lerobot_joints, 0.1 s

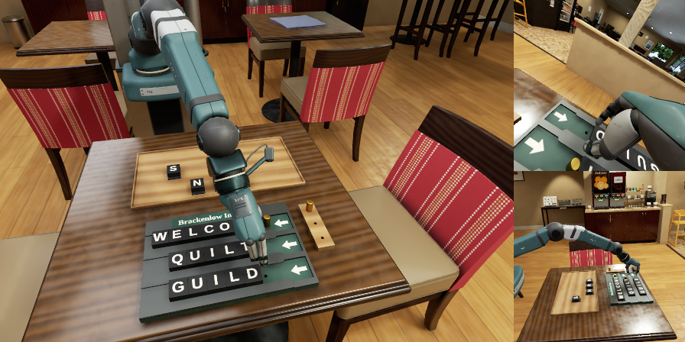R joints -8 63 55 22 20, 827 132 826, 4 22 -98, 99 -14 1, 20, tips 15 22 125, 15 71 126, 6 43 72. Torso joints 556. Camera 1182 0 1328, -74 25 -62, 32 95 1
{"j1.pos": -7.9, "j2.pos": 63.1, "j3.pos": 55.2, "j4.pos": 22.3, "j5.pos": 20.2, "grip.pos": 21, "thumb_x.pos": 15.5, "thumb_y.pos": 21.8, "thumb_z.pos": 124.6, "index_x.pos": 15.1, "index_y.pos": 71.2, "index_z.pos": 125.7, "middle_x.pos": 6.3, "middle_y.pos": 43.0, "middle_z.pos": 72.4, "t1.pos": 555.6}

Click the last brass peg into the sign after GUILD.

{"j1.pos": -12.2, "j2.pos": 57.5, "j3.pos": 65.5, "j4.pos": 17.3, "j5.pos": 19.3, "grip.pos": 17, "thumb_x.pos": 15.5, "thumb_y.pos": 25.8, "thumb_z.pos": 123.6, "index_x.pos": 15.1, "index_y.pos": 67.2, "index_z.pos": 124.7, "middle_x.pos": 6.3, "middle_y.pos": 44.0, "middle_z.pos": 73.4, "t1.pos": 555.5}
